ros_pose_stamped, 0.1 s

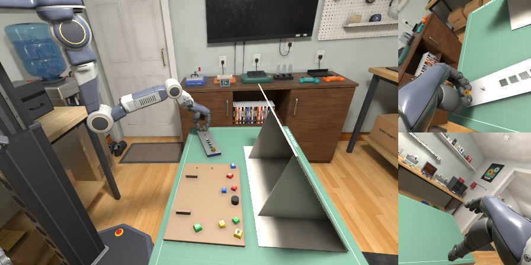R 485 -237 250, 64 -5 -77, 76 -5 64, 96, tips 15 -12 123, 21 106 124, 4 106 125, -13 107 122, -28 104 102. L 374 490 34, -1 0 -100, -64 -77 1, 7, tips 15 -35 124, 24 -58 126, 6 -56 125, -10 -40 58, -22 -41 53. Base. Camera 734 -234 471, -40 77 -49, 90 43 -7
right_pose: {position: {x: 0.4846, y: -0.2367, z: 0.2498}, orientation: {x: 0.688, y: 0.640, z: 0.233, w: 0.250}}
right_gripper: {position: 0.0960}
right_thumb: {thumb_x: 0.0149, thumb_y: -0.0121, thumb_z: 0.1230}
right_index: {index_x: 0.0211, index_y: 0.1057, index_z: 0.1242}
right_middle: {middle_x: 0.0040, middle_y: 0.1064, middle_z: 0.1253}
right_ring: {ring_x: -0.0125, ring_y: 0.1067, ring_z: 0.1216}
right_little: {little_x: -0.0281, little_y: 0.1044, little_z: 0.1022}
left_pose: {position: {x: 0.3737, y: 0.4899, z: 0.0339}, orientation: {x: 0.941, y: -0.338, z: -0.004, w: 0.004}}
left_gripper: {position: 0.0070}
left_thumb: {thumb_x: 0.0153, thumb_y: -0.0351, thumb_z: 0.1236}
left_index: {index_x: 0.0241, index_y: -0.0577, index_z: 0.1255}
left_middle: {middle_x: 0.0057, middle_y: -0.0565, middle_z: 0.1246}
left_ring: {ring_x: -0.0099, ring_y: -0.0405, ring_z: 0.0578}
left_little: {little_x: -0.0216, little_y: -0.0408, little_z: 0.0525}
base: {forward: 0.0000, left: 0.0000, turn_left: 0.000}

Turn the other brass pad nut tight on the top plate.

right_pose: {position: {x: 0.4845, y: -0.2364, z: 0.2499}, orientation: {x: 0.688, y: 0.640, z: 0.233, w: 0.250}}
right_thumb: {thumb_x: 0.0149, thumb_y: -0.0120, thumb_z: 0.1231}
right_index: {index_x: 0.0211, index_y: 0.1056, index_z: 0.1243}
right_middle: {middle_x: 0.0039, middle_y: 0.1063, middle_z: 0.1253}
right_ring: {ring_x: -0.0126, ring_y: 0.1067, ring_z: 0.1216}
left_pose: {position: {x: 0.3727, y: 0.4902, z: 0.0335}, orientation: {x: 0.857, y: -0.515, z: -0.001, w: 0.003}}
left_gripper: {position: 0.0000}
left_thumb: {thumb_x: 0.0153, thumb_y: -0.0452, thumb_z: 0.1206}
left_index: {index_x: 0.0227, index_y: -0.0505, index_z: 0.1235}
left_middle: {middle_x: 0.0057, middle_y: -0.0515, middle_z: 0.1230}
left_ring: {ring_x: -0.0100, ring_y: -0.0408, ring_z: 0.0575}
left_little: {little_x: -0.0216, little_y: -0.0418, little_z: 0.0505}
base: {forward: 0.0000, left: -0.0001, turn_left: 0.000}
